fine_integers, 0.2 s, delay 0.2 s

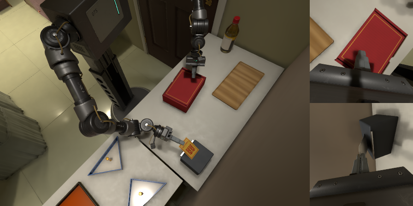R 680 -306 94, 98 5 -20, -20 5 -98, 0. L 570 111 108, 17 -47 -86, -94 -34 0, 0. Base. Camera 739 -523 1005, -30 35 -89, 87 47 -10
67998,-30647,9412,-13315,13488,-10374,38,57009,11082,10757,22675,-16000,6151,0,0,0,0

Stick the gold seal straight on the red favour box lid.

67649,-30531,13482,-13308,13494,-10378,48,56975,11077,10777,22679,-16003,6149,0,-15,0,1
